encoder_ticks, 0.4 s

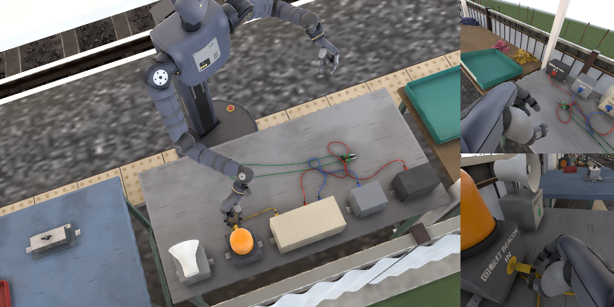R joints 32 13 -25 71 -30 -94 142, 646 -369 47, 60 -27 -76, -41 -91 0, 11, tips 15 28 124, 15 66 126, 6 44 68, -10 41 61, -22 40 55. L joints -15 45 31 130 56 -64 65, 478 345 263, 43 -61 -67, -81 -58 0, 13, tips 15 -27 124, 15 -67 125, 7 -44 74, -10 -40 66, -21 -39 60. Torso joints 779. Base. Camera 1122 -605 1930, -35 21 -91, 67 74 -9
2413,2200,1765,2853,1707,973,3658,11,15,28,124,15,66,126,6,44,68,-10,41,61,-22,40,55,1881,2560,2399,3530,2685,1315,2787,13,15,-27,124,15,-67,125,7,-44,74,-10,-40,66,-21,-39,60,779,0,0,2048

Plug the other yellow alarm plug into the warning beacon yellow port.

2402,2200,1764,2868,1703,966,3659,11,16,29,124,15,65,126,6,44,71,-10,41,63,-22,40,58,1881,2559,2398,3530,2685,1315,2787,13,15,-28,124,15,-67,125,6,-44,74,-10,-40,65,-21,-39,60,779,0,0,2048
